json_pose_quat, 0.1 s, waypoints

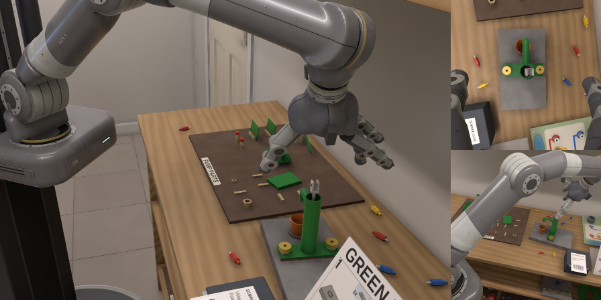R 700 -18 260, -11 39 -91, 91 41 6, 152, tips 0 -89 177, 30 125 157, 0 88 179, -30 125 157. Camera 818 -793 675, -31 83 -46, 94 35 0
{"arm": {"position": [0.700, -0.018, 0.260], "rotation": [0.156, -0.527, -0.824, -0.138], "gripper": 0.152, "thumb": [0.000, -0.089, 0.177], "index": [0.030, 0.125, 0.157], "middle": [0.000, 0.088, 0.179], "ring": [-0.030, 0.125, 0.157]}}

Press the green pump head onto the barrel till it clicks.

{"arm": {"thumb": [0.000, -0.093, 0.176], "middle": [0.000, 0.090, 0.178]}}
